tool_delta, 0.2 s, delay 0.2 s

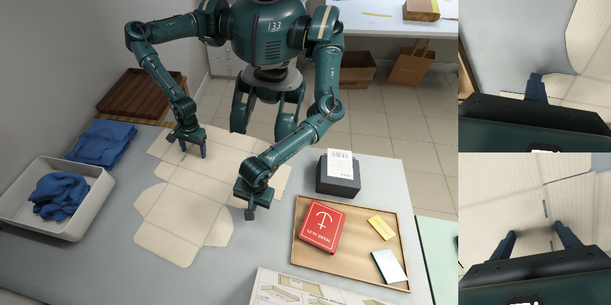R -203 718 565, -6 99 -12, -91 0 42, 80. L 16 705 319, -2 100 1, -91 -2 41, 0. Base. Camera 734, -7 79 61, 100 9 0

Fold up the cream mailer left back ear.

R529500518500500500500 L501500501500500500500 B500500500
